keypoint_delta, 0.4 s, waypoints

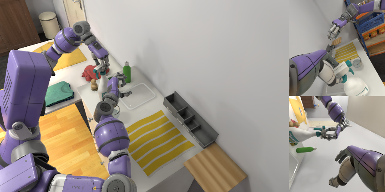R -67 701 705, 65 46 61, -41 -46 79, 60, tips 15 9 125, 24 84 126, 6 85 125, -10 40 67. L -209 745 883, 9 99 -7, -80 11 59, 18, tips 15 -27 124, 24 -61 125, 6 -60 125, -10 -40 59. Base. Camera 1955, 2 74 67, 100 -2 0

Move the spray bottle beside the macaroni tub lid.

R500500499501502497498498504t500500500i500500500m500500500r500500500 L502476502512499491488502507t503469488i497515494m499515492r500499498
